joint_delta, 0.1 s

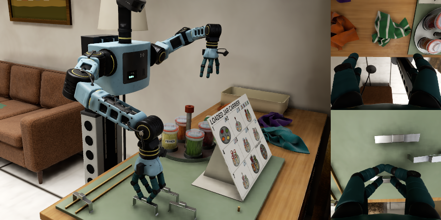R joints 84 62 -102 66 95 -73 6, 516 -475 65, 0 0 -100, 100 -3 0, 0, tips 19 -7 127, 19 3 125, -19 17 131, -19 -14 131. L joints 165 75 -144 121 114 -99 130, 363 324 310, 0 0 -100, 0 -100 0, 112, tips 19 66 131, 19 -66 131, -19 -66 131, -19 66 131. Torso joints 705. Base. Camera 973 -1160 611, -48 82 -31, 86 52 3

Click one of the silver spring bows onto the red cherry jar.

R497499500498500503499500t500496502i500505503m500493498r500508498 B500500500
